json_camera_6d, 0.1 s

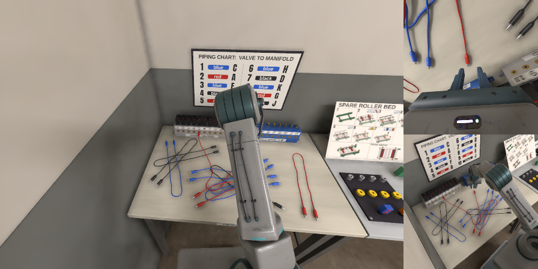R 226 37 903, 11 62 78, -82 -38 42, 30. Base. Camera 706, 0 -75 -66
{"arm": {"position": [0.226, 0.037, 0.903], "rotation": [-0.556, 0.686, -0.470, -0.824, -0.380, 0.420], "gripper": 0.030}, "base": [0.000, 0.000, 0.000]}

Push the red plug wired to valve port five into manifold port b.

{"arm": {"position": [0.239, 0.044, 0.903], "rotation": [-0.563, 0.682, -0.467, -0.819, -0.385, 0.425], "gripper": 0.030}, "base": [0.000, 0.000, 0.000]}
